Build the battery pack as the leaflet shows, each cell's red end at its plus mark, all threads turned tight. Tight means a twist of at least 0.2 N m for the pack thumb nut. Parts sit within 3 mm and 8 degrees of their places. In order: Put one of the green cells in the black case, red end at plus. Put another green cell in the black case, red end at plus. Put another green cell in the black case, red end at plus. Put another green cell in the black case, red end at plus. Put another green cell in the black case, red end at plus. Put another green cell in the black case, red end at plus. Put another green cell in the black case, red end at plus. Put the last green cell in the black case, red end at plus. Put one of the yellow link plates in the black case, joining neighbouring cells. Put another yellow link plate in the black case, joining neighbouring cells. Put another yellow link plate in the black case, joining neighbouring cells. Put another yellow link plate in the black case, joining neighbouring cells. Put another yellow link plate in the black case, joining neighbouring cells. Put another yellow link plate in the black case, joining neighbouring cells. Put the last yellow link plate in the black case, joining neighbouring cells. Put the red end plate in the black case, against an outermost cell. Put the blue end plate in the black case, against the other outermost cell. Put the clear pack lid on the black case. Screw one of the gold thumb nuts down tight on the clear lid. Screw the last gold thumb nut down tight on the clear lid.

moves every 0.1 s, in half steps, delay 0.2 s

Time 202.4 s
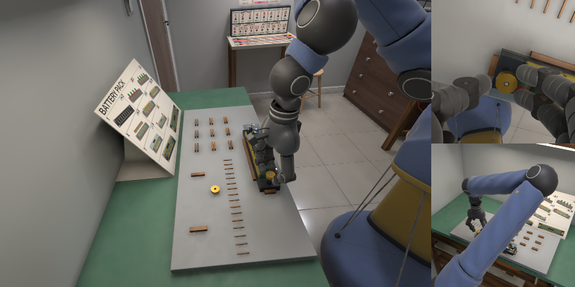C540 R534605344500600500460500592026t500475677i515524678m485524678e561473440

R504498502500414500500t500505500i500495500
R504496502500448502500t500505500i500499500m500496500
Rt500499500m500496501
R502498500500498500500t500499500
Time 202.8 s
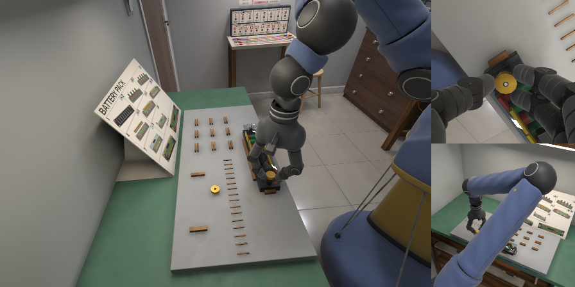C540 R534606344500600500413500549017t500480677i515520678m485520678e563470439

Rt500502499i500498499m500500499
R502498498t500507498i500495498m500498498
Rt500510497i500493498m500495498
R504496498500502500500t500508498i500495499m500496499e489516507
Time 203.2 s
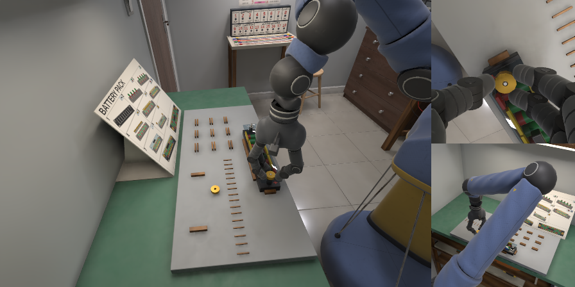C540 R534606344500600500411500546016t500480677i515520678m485518678e563470439

R502496498500514500500t500508497i500495498m500495498e476536518
R500498498500546500500i500494498m500494498e455568532
R500498498500578500500e457564528
R500496498500594500500i500494498
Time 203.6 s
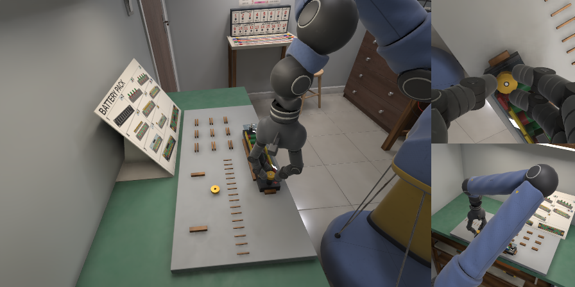C540 R534606344500600500416500554013t500482677i515519678m485518678e561473441

R502496496500598502500t500509496i500494498m500494498e486518503
R502498496500596502500t500511496i500493498m500493498
R500498498500594500500
R498496498500596500500e489518505
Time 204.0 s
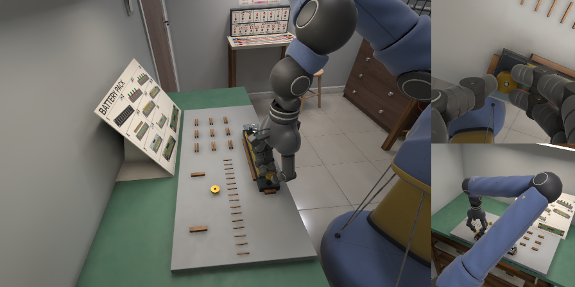C540 R533606344500600500478500598013t500482676i515518678m485517678e555482445

R500496500500596500500
R500498500500596500500
R500498500500594500500e489518507
R500496500500594500500e495508506
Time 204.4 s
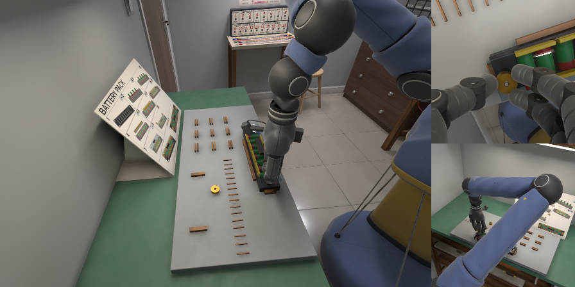C540 R533606344500600500547500588012t500483676i515518678m485517678e554484445

R500496502500592500500
R500496502500594502500
R500498502500594502500
R502498502500596500500
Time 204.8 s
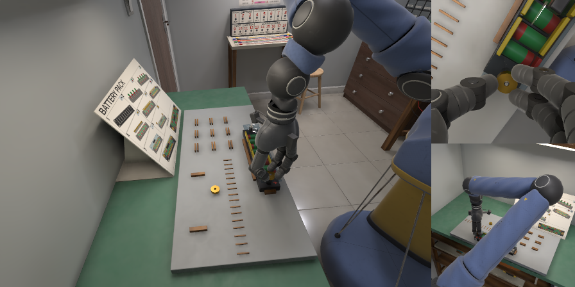C540 R532606344500600500593500537012t500483676i515519678m485518678e553485446

R502496502500596500500e491518511
R502496502500596500500
R504498502500596502500
R504496502500596502500e491520511
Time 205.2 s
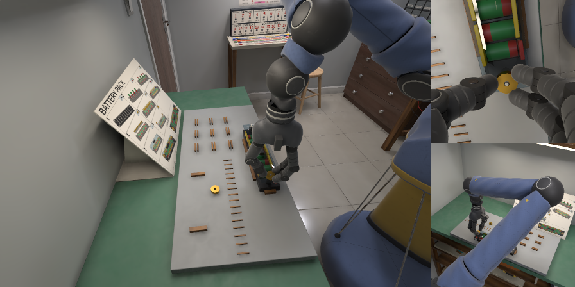C540 R532606345500600500597500475012t500483676i515519678m485518678e552487447

R504496502500594500500
R504498502498594500500
R506498501500596500500e493516509
R506496501500596500500
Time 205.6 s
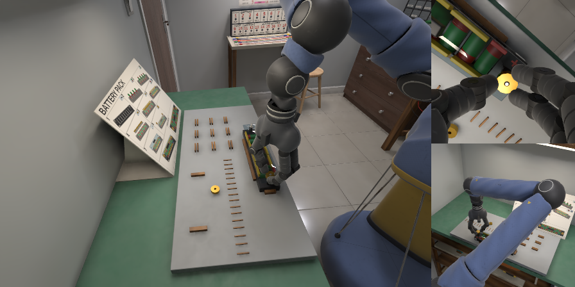C540 R532606345500600500549500413012t500483676i515519678m485518678e551490449

R506498501500596500500
R506496499500596502500e491516507
R506496499500596500500
R506498499498596500500
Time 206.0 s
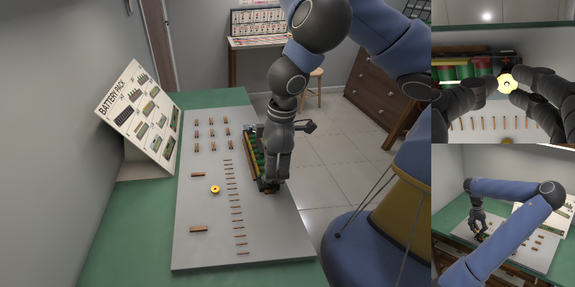C540 R533605346500600500479500402012t500483676i515518678m485517678e550492449

R506498499498596500500e495514508
R506496499500586500500
R504498498500564500500e504492498
R504498498500540500500t500506498i500494498m500495498e510480497
